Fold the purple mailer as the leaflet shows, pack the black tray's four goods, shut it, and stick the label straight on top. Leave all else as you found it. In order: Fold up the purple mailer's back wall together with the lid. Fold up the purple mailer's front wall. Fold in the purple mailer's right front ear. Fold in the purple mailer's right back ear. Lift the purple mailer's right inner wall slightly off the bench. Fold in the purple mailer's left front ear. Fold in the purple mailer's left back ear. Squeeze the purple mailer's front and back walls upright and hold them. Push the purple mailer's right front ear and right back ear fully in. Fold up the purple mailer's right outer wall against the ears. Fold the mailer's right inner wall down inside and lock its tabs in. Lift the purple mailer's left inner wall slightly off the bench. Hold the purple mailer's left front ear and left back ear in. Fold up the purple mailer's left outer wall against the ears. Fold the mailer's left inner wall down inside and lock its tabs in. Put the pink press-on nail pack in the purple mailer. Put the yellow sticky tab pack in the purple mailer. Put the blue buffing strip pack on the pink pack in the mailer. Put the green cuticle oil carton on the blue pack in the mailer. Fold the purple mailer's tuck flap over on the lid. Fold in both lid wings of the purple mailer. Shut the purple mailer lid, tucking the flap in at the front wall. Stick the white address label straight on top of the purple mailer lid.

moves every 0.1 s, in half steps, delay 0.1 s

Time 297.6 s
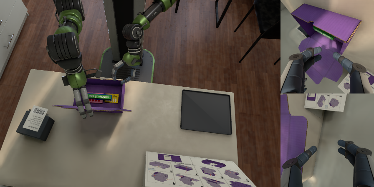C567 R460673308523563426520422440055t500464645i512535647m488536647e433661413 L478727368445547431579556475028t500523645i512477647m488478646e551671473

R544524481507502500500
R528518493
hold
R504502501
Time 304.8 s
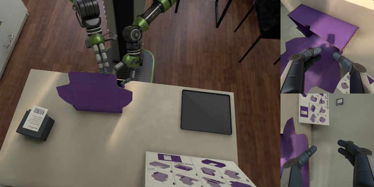C567 R468678355529517406504401483053t500465646i512535647m488536647e413675476 L477732368445546430579556475029t500524645i512477647m488478646e551672471

R503538537496500499500
R503546537494500498500t500497500
R501550528t500495500
R501552516496500499500t500492501
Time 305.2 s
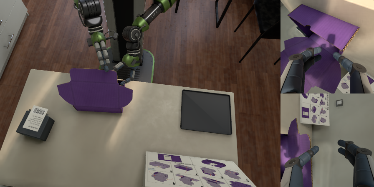C567 R468682361529514405503401486047t500471644i512535647m488536647e408674483 L477732368445545430579556475030t500524645i512477647m488478646e550672471

R502552504496500499500t500488501 Lt500528502
R501552498t500485502
R502544494t500481502
R501538488t500475503 Lt500527502
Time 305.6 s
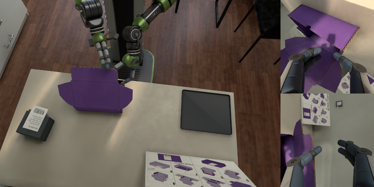C567 R468687364529512405503401488039t500479642i512535647m488536647e406673485 L477732369445545429579556474031t500525646i512477647m488478646e550672471

R500542480497500500500t500471504 L508530499507500500500
R499550472496500499500t500468503 Lt500526502
R499550472493500500500t500478501
R498550479494500498500
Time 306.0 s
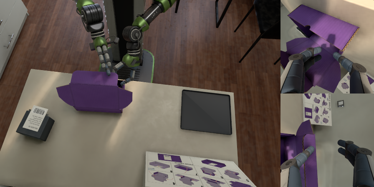C567 R468693361529511405502401490066t500452646i512535647m488536647e407673485 L477732368445546430579556474029t500523645i512477647m488478646e550672471

R498552479491500498500t500494500
R498554476491500498500t500497500
R497550468491500498500t500499500
R497540463494500498500t500501500
